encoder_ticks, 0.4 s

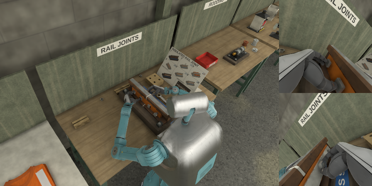R joints 32 50 -27 102 115 -26 20, 564 -167 116, 6 98 -17, 100 -5 4, 8, tips 9 30 123, 18 61 124, 6 45 63. L joints 52 17 -46 94 40 -36 78, 606 -64 114, 5 -94 -34, -100 -5 0, 71, tips 15 -4 125, 24 -90 125, 6 -90 125. Torso joints 209. Base. Camera -175 674 1329, 48 -48 -74, -64 -76 8
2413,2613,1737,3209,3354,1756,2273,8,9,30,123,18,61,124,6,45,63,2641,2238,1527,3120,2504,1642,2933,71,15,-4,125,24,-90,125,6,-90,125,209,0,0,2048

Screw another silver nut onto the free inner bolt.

2522,2694,1604,3219,3300,1758,2510,0,23,64,108,21,32,110,6,44,63,2639,2236,1528,3119,2500,1641,2934,71,16,-4,125,23,-90,126,7,-90,125,210,0,0,2048
